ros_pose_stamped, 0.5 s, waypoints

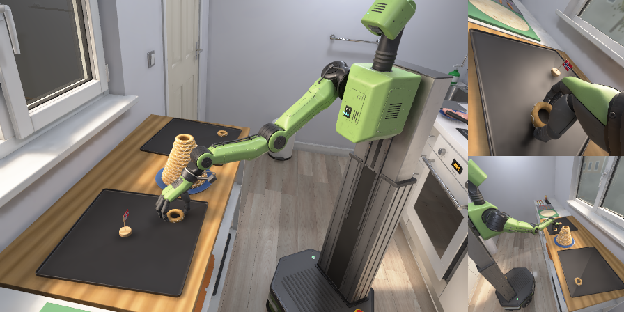R 728 -85 19, 1 2 -100, 99 12 1, 56, tips 15 10 124, 21 81 125, 4 82 125, -13 81 122. Base. Camera 938 766 758, -38 -78 -49, -91 40 7
pose: {position: {x: 0.7282, y: -0.0851, z: 0.0187}, orientation: {x: -0.662, y: -0.750, z: -0.010, w: 0.004}}
gripper: {position: 0.0562}
thumb: {thumb_x: 0.0152, thumb_y: 0.0105, thumb_z: 0.1243}
index: {index_x: 0.0210, index_y: 0.0813, index_z: 0.1252}
middle: {middle_x: 0.0042, middle_y: 0.0822, middle_z: 0.1255}
ring: {ring_x: -0.0126, ring_y: 0.0814, ring_z: 0.1217}
base: {forward: 0.0000, left: 0.0000, turn_left: 0.000}

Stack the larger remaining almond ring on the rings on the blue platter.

pose: {position: {x: 0.7278, y: -0.0850, z: 0.0188}, orientation: {x: -0.661, y: -0.750, z: -0.011, w: 0.005}}
gripper: {position: 0.0404}
thumb: {thumb_x: 0.0153, thumb_y: 0.0204, thumb_z: 0.1233}
index: {index_x: 0.0210, index_y: 0.0778, index_z: 0.1250}
middle: {middle_x: 0.0041, middle_y: 0.0795, middle_z: 0.1251}
ring: {ring_x: -0.0126, ring_y: 0.0769, ring_z: 0.1217}
base: {forward: 0.0001, left: 0.0000, turn_left: 0.001}
